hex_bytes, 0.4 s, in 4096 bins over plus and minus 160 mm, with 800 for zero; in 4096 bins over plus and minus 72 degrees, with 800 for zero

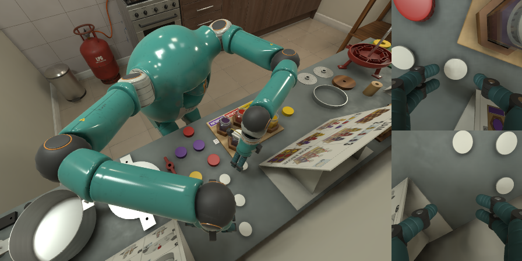R 9 548 69, -2 100 0, 100 2 -2, 53, tips 0 -36 145, 12 34 147, -12 34 147. L 144 613 291, 2 100 -3, 69 1 72, 47, tips 0 32 145, 12 -32 147, -12 -32 146. Base. Camera 1464, -5 82 58, 100 6 0

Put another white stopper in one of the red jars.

8008008008008008009438008008008008008008008008007FA80E972800800800BC68007C580A80083F80A80083480A800800800
